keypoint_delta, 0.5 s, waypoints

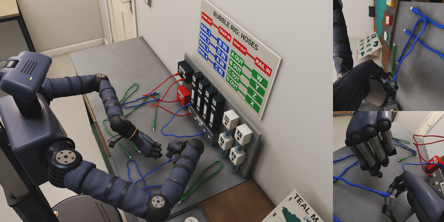R 27 1103 783, -14 99 -7, -43 0 90, 0, tips 18 35 106, 19 55 108, 7 45 63, -10 43 57, -22 41 51. L -37 1054 792, 66 68 32, -43 -1 90, 12, tips 15 -28 124, 15 -66 125, 7 -44 74, -10 -40 66, -21 -39 59. Base. Camera 1157, 0 71 71, 100 0 0

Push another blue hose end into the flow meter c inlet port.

R500500501498500503501500495t502514492i503487491m500500500r500500500l500500500 L506501486503499495499499503t500500500i500500500m500500499r500500500l500500500 B500500500
